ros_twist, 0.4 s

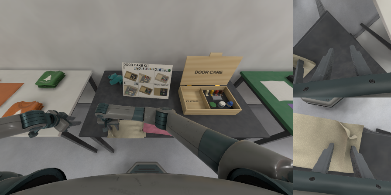R 425 243 15, 0 0 -100, -2 100 0, 43. L 425 463 141, 42 0 -91, 53 82 24, 42. Base. Head 0 52. Camera 129 4 771, 62 0 -79, 0 -100 0

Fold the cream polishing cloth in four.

right_twist: {linear: {x: 0.005, y: -0.011, z: 0.078}, angular: {x: 0.00, y: 0.01, z: 0.00}}
right_gripper: {position: 0.043}
left_twist: {linear: {x: 0.000, y: 0.000, z: 0.000}, angular: {x: 0.00, y: 0.00, z: 0.00}}
left_gripper: {position: 0.042}
cmd_vel: {linear: {x: 0.000, y: 0.000}, angular: {z: 0.000}}
head: {pan: 0.00, tilt: 0.00}
